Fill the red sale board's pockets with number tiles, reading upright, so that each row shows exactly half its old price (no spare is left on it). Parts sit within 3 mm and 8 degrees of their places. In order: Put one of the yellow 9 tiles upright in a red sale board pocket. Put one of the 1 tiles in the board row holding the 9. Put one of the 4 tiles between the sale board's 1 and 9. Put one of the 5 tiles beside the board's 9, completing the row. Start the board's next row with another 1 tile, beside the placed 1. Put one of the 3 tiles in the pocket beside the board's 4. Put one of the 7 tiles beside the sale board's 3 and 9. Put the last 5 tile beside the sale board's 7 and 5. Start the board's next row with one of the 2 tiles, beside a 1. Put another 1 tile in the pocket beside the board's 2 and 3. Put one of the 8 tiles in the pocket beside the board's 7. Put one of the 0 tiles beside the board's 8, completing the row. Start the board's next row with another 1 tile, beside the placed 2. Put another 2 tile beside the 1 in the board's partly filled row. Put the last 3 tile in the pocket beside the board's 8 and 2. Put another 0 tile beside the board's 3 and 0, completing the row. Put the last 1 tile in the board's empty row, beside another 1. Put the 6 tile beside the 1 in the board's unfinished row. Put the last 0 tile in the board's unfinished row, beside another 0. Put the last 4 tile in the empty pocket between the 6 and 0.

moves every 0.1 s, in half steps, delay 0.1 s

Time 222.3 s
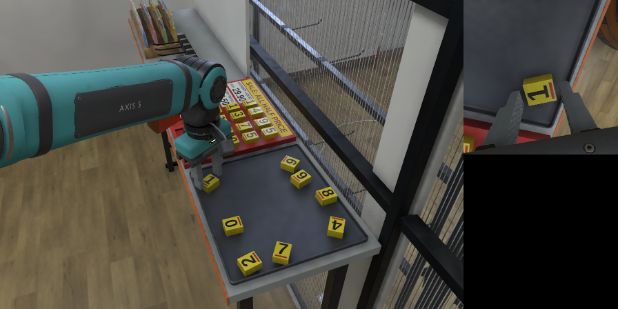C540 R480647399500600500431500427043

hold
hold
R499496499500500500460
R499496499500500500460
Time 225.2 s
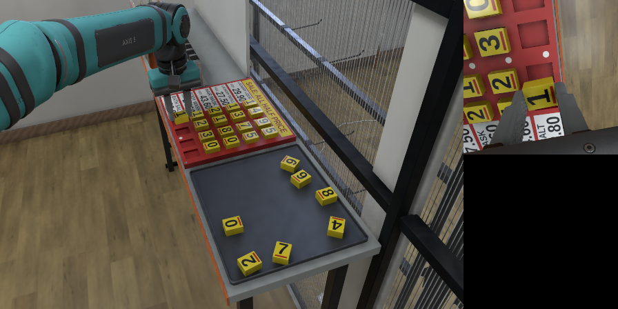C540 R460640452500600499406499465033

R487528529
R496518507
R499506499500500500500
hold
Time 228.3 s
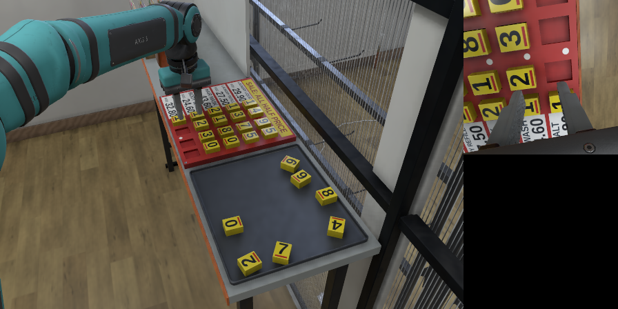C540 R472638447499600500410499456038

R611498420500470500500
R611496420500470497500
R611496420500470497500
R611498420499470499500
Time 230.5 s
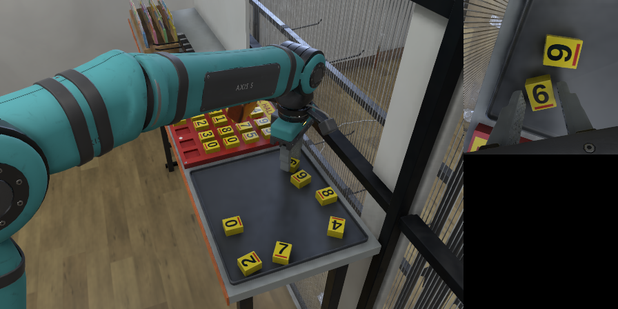C540 R525648412500600500444500417038

hold
R499498499500498500462
hold
hold
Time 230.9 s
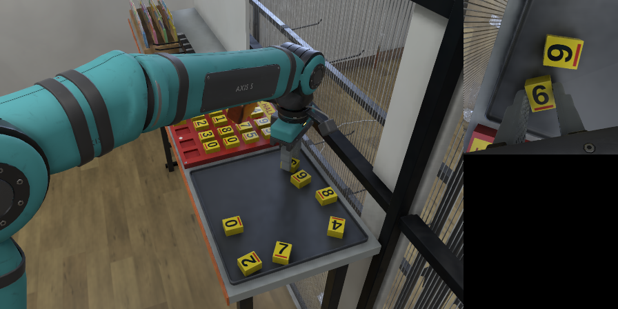C540 R525648412500600500444500417027

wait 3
R499478499
R496460499
R492444500500498500500
R480446506500494500500
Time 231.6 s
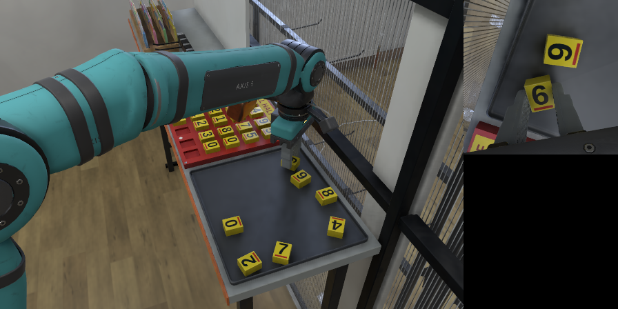C540 R525644412500600500444500417027

R453458524500480500500
R421472543500468500500
R396484558500458500500
R383492563500454500500
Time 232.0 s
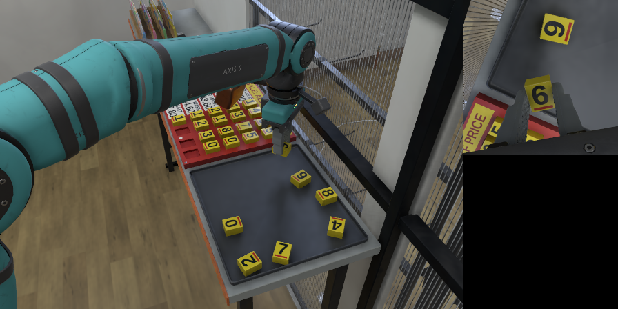C540 R516637417500600500456500410027

R379496565500452500500
R378498566501452501500
R376498567501452501500
R376498567501452501500
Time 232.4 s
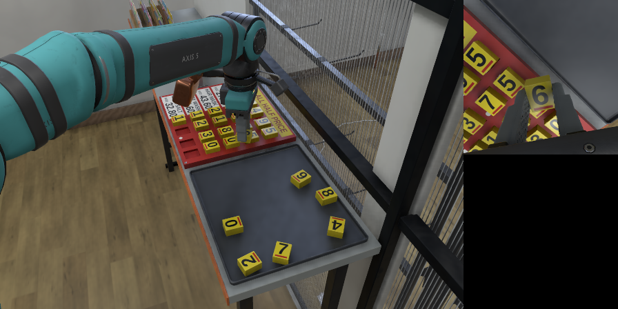C540 R495637428501600500484500401027

R378500566500452500500
R380506566500452500500
R390516561500454503500
R404526552500458503500
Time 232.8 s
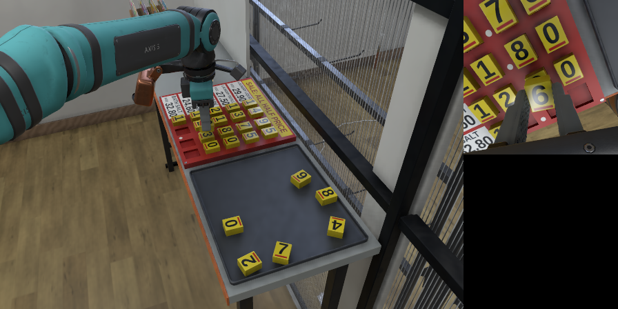C540 R473638440501600499514499401027

R436530533501470501500
R465528517500484500500
R487518505500494500500
hold
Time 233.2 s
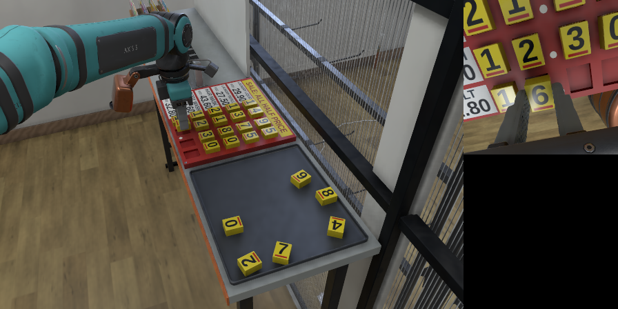C540 R462643446500600499531499405027

hold
hold
R497500497
R497504497
R497508497
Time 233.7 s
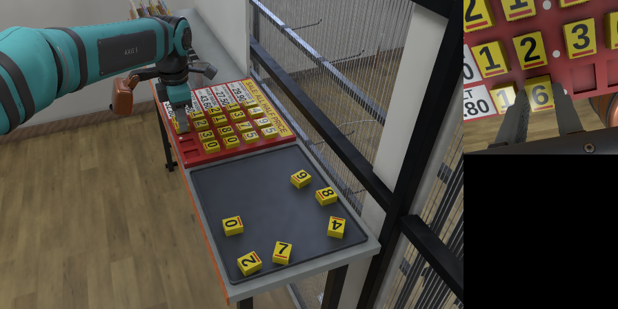C540 R462645446500600499531499405027

R497510497
R497508497
R499506499
R499502499
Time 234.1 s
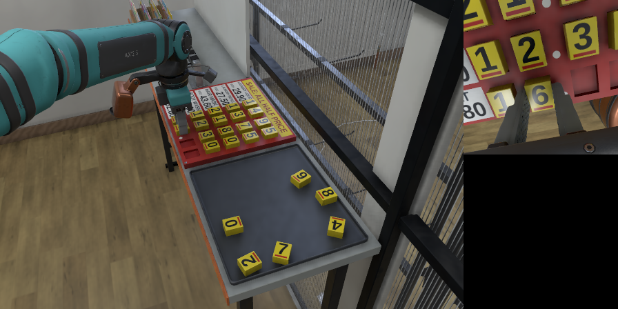C540 R462647446500600499531499405027

hold
hold
R499500499500500500510
R499500499500500500505
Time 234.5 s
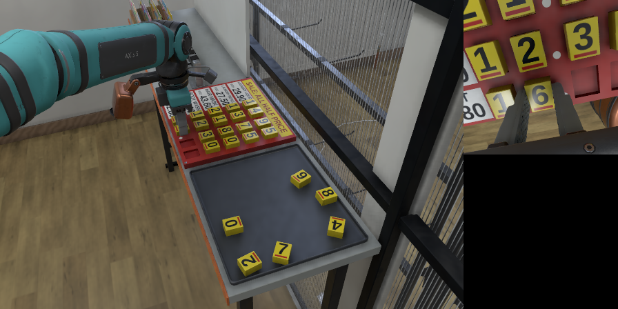C540 R462647446500600499531499405037

hold
hold
R499488499
R497474497
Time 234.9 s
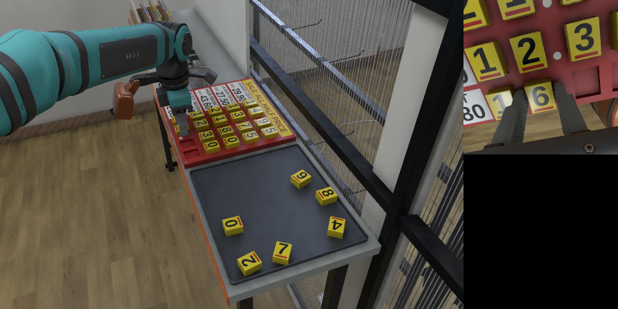C540 R462647446500600499531499405032

R500460492500504500500
R505456480500512500500
R516462457501526499511
R526472426501544499500
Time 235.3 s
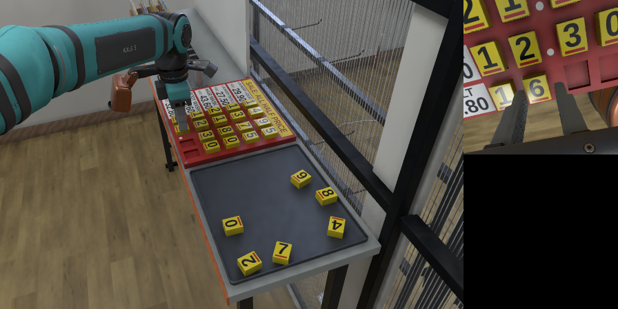C540 R463641443500600499525499403033

R537482400500558500500
R540490387500566500500
R543494384500566500500
R540496384500566500500
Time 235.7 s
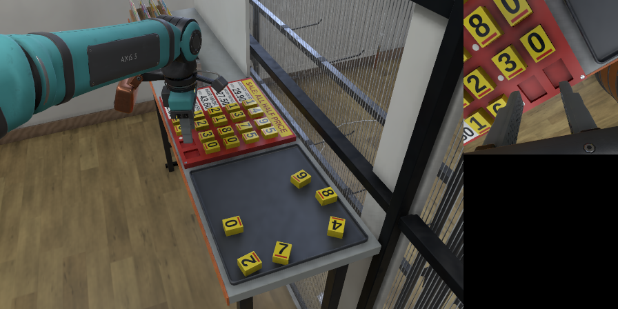C540 R471639425500600500487500401043

R540496384500566500500
R543498384500566500500
R543498384499566499500
R543498384499566499500
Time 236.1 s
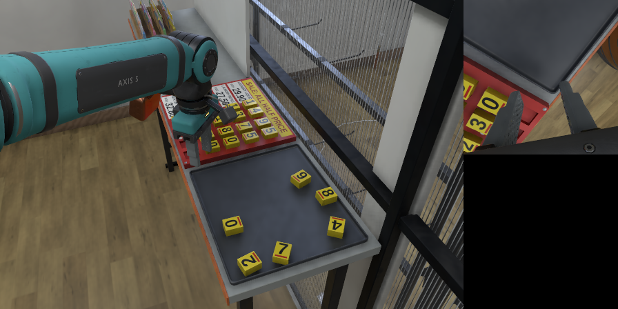C540 R479639405499600500448500414043

R542498383499566499500
R543500384500566500500
R542504383500566500500
R542512386499566499500
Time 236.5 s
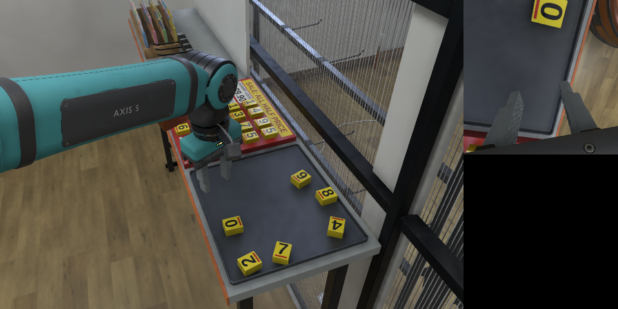C540 R487639384499600500418499443043

R535516401499560499500
R526516426499548499500
R514514456499532499500
R506506479
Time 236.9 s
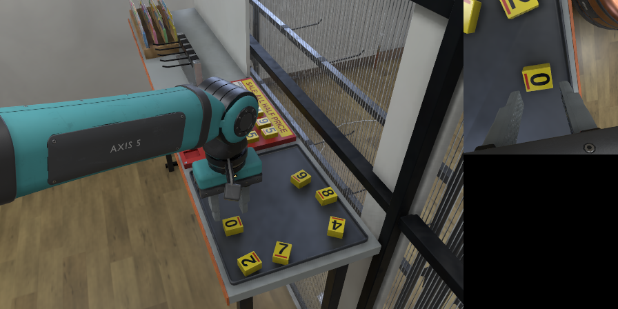C540 R493642370499600500404499471043

hold
hold
hold
R499512499
R499524499
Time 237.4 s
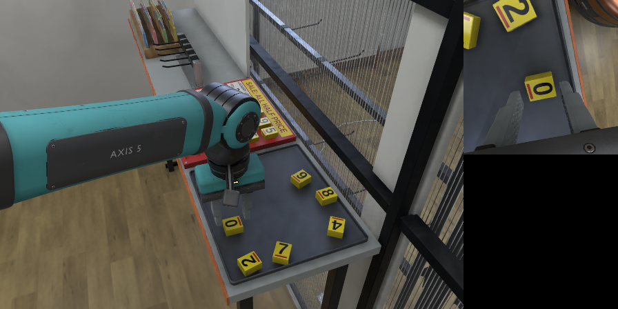C540 R493643369500600500404500473043

R499528499
R499522499
hold
hold
